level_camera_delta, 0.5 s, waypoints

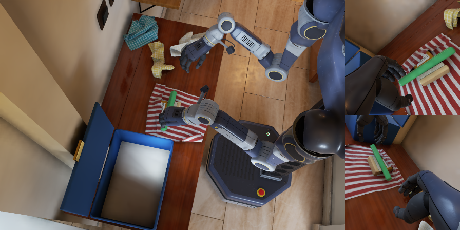R 108 1129 672, -10 98 -14, -90 -15 -41, 32, tips 15 24 124, 21 71 125, 4 71 125, -12 73 122, -28 75 110. L 30 1145 437, 0 100 2, 96 0 -27, 45, tips 15 -17 124, 21 -77 125, 4 -77 125, -13 -78 122, -28 -80 110. Base. Camera 1233, 2 93 37, 100 -2 0

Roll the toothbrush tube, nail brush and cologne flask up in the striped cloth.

R482498521499488502503t500497500i500501500m500501500r500500500l500500500 L474503513498502499501t500500500i500500500m500501499r500500500l500500500 B500500500
